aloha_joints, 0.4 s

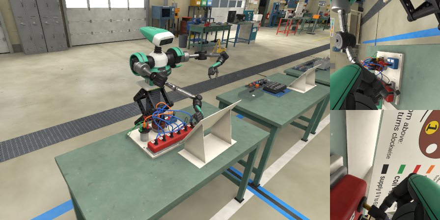R joints 88 1 -117 51 32 -87 40, 655 -151 118, 7 -91 -40, 100 8 -2, 4, tips 15 32 124, 16 58 126, 6 45 62, -10 43 56, -22 42 51. L joints 87 81 -69 99 136 -83 -114, 448 291 306, 47 -31 -82, 55 84 0, 16, tips 15 -25 124, 15 -69 125, 6 -43 74, -10 -40 66, -21 -39 59. Torso joints 279. Base. Camera 1501 -1133 917, -67 57 -48, 63 78 4
[1.526, 1.406, -1.207, 1.728, 2.368, -1.448, -1.995, 0.16, 0.015, -0.025, 0.124, 0.015, -0.069, 0.125, 0.006, -0.043, 0.074, -0.010, -0.040, 0.066, -0.021, -0.039, 0.059, 1.532, 0.011, -2.041, 0.898, 0.552, -1.515, 0.702, 0.04, 0.015, 0.032, 0.124, 0.016, 0.058, 0.126, 0.006, 0.045, 0.062, -0.010, 0.043, 0.056, -0.022, 0.042, 0.051, 0.279, 0.000, 0.000, 0.000]

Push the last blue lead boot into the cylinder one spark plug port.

[1.526, 1.405, -1.208, 1.725, 2.368, -1.448, -1.996, 0.16, 0.015, -0.025, 0.124, 0.015, -0.068, 0.125, 0.006, -0.044, 0.074, -0.010, -0.040, 0.066, -0.021, -0.040, 0.059, 1.523, -0.012, -2.037, 0.873, 0.552, -1.516, 0.697, 0.00, 0.016, 0.042, 0.121, 0.018, 0.048, 0.122, 0.006, 0.045, 0.062, -0.010, 0.043, 0.056, -0.022, 0.042, 0.051, 0.279, 0.000, 0.000, 0.000]
